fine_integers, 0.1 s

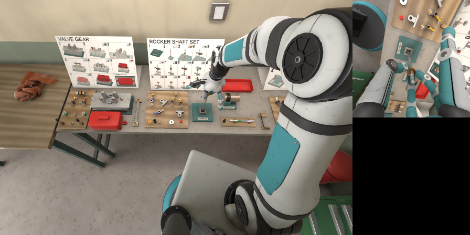R 487 235 1022, 4 7 -100, 97 -26 2, 18, tips 0 -17 146, 98 -31 142, 10 14 146, -9 14 146, -92 -30 144. Base. Camera 0 212 1705, 41 16 -90, 36 -93 0
48658,23507,102178,-24637,-18923,-1221,1779,0,-1681,14582,9763,-3139,14159,971,1391,14605,-949,1399,14603,-9226,-2988,14374,0,0,0

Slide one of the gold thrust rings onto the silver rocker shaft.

48574,23377,100687,-24204,-18587,-3058,253,0,-1302,14394,10288,-3353,13788,874,1189,14505,-735,1145,14459,-9633,-3095,14168,0,0,0
